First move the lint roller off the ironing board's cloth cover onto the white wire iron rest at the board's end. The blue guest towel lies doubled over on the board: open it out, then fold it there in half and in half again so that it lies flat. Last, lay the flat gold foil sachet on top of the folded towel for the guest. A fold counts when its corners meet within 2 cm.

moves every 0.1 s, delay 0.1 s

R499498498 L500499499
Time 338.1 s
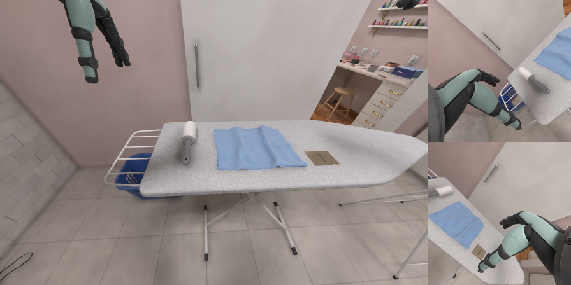C540 R567491309500600500494500600081t513490603i518589604m503590605e608502258 L457513314500600500506500400080t513510603i518411604m503410605e398501261

L500499499500501500500
L502499502500504501500
R500499499 L505500506499509503500
L508502511498515505500
L511505516498520506500
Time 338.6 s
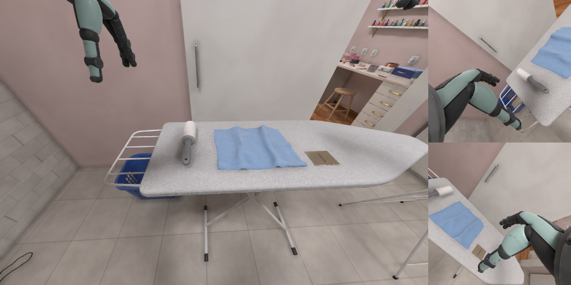C540 R567491310500600500494500600081t513490603i518589604m503590605e608502258 L459513316497600499496499400080t513510603i518411604m503410605e399502263

L514507521498525506500
L515511525498530506500e515519525
L515516529499533506500
L514520533501535506500
L513526536502536504500
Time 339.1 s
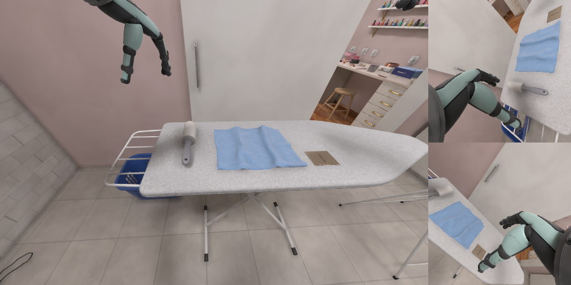C540 R567491310500600500494500600081t513490603i518589604m503590605e608502258 L467521332483599502440491421080t513510603i518411604m503410605e409515279

L512532537504536502500
L510538537505535501500
L507542535506532500500
L505544531507528499500
L504545527508525498500
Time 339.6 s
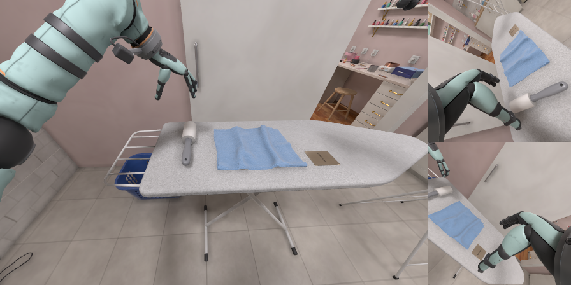C540 R567491309500600500494500600081t513490603i518589604m503590605e608502258 L473543353489597519405495470080t513510603i518411604m503410605e418536290

L504543522507521498500
L503538517506516498500
L501530511505512498500
R499498498 L500520506504508499500
L500510502502504500500
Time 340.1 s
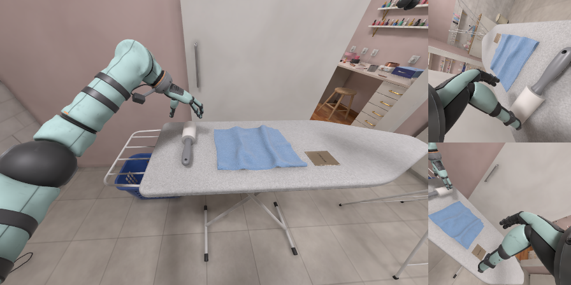C540 R567491309500600500494500600081t513490603i518589604m503590605e608502258 L475563363499595530400500498080t513510603i518411604m503410605e423549292

hold
hold
hold
L499498499
L499500499
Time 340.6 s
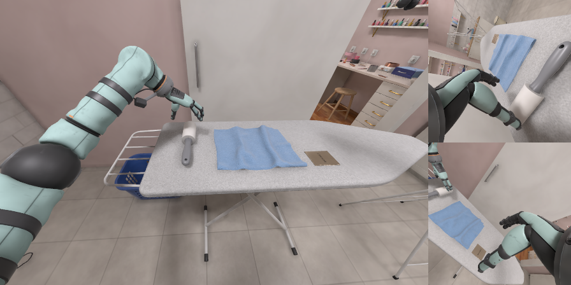C540 R567491309500600500494500600081t513490603i518589604m503590605e608502258 L475564363499595531400500499080t513510603i518411604m503410605e423550292

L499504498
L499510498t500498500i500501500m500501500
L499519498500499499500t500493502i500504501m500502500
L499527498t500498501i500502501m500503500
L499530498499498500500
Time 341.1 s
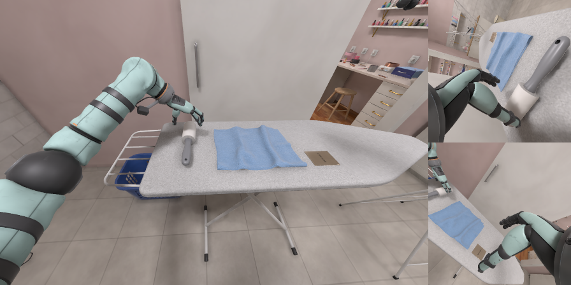C540 R567491309500600500494500600081t513490603i518589604m503590605e608502258 L475571363500595530400500498080t513507604i518414605m503412605e422554292

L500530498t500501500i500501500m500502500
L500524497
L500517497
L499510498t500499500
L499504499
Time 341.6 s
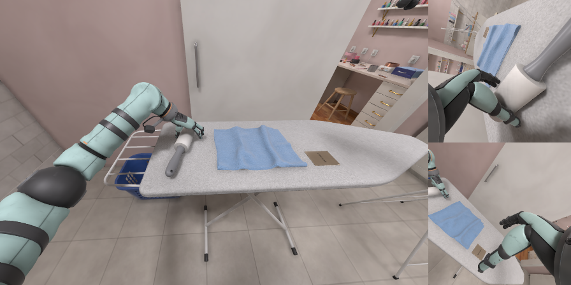C540 R567491309500600500494500600081t513490603i518589604m503590605e608502258 L475585362499596530400500497080t513507604i518415605m503414605e420563290

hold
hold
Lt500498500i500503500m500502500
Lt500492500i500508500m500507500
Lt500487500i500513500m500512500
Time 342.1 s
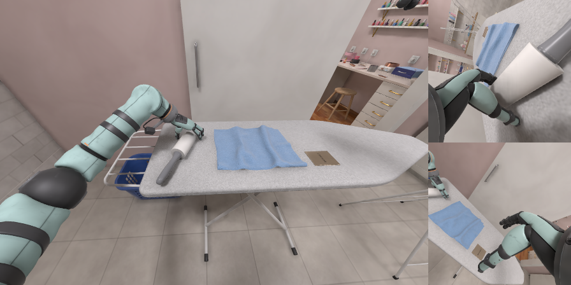C540 R567491309500600500494500600081t513490603i518589604m503590605e608502258 L475586363499596530400500497076t513505604i518417605m503415605e420564290

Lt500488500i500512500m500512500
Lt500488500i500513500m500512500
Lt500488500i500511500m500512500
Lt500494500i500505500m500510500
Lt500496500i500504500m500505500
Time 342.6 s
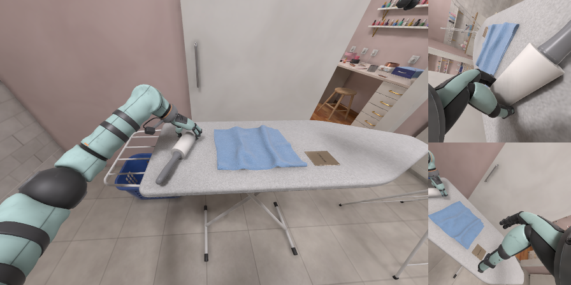C540 R567491309500600500494500600081t513490603i518589604m503590605e608502258 L475586363499596530400500497038t513486605i518436605m504436605e420564290

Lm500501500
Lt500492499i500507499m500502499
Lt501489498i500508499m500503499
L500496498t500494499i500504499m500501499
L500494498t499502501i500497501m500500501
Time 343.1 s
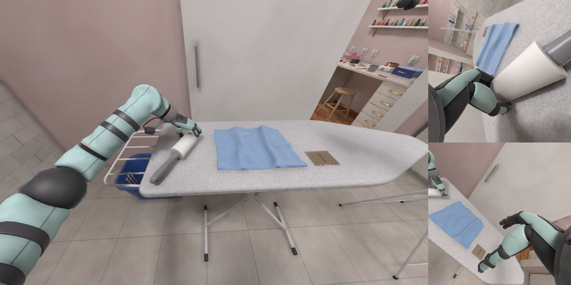C540 R567491309500600500494500600081t513490603i518589604m503590605e608502258 L475585362499596530400500497024t513478603i518444604m504439604e420564290

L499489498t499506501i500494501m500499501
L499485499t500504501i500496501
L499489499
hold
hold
